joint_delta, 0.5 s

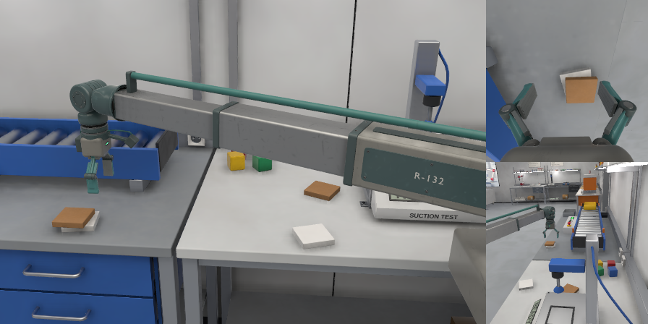R joints 24 92 254 246 0 -92 -24, 923 -398 104, 0 0 -100, 0 100 0, 96. Torso joints 662. Camera 461 701 625, 9 -92 -38, -100 -9 0

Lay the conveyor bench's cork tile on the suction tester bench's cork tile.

R465476524524502526534500
